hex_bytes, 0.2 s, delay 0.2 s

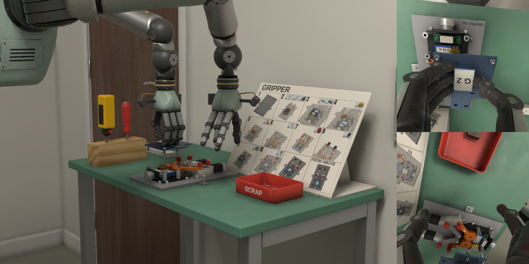R 80 288 1556, 0 100 -2, -47 -2 -88, 109, tips 0 -64 146, 23 102 129, 0 63 147, -23 102 129. L -98 299 1656, -1 100 0, -61 0 80, 29, tips 0 25 145, 23 -21 147, 0 -21 146, -23 -21 146. Base. Camera 414, 0 17 99, 100 0 0

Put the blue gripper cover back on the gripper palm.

8EC7937EA80D7DB9BE0008007E97FA80080080080080080080080080082677A87F800800800E3A800800800800800800800800800800800800800800800
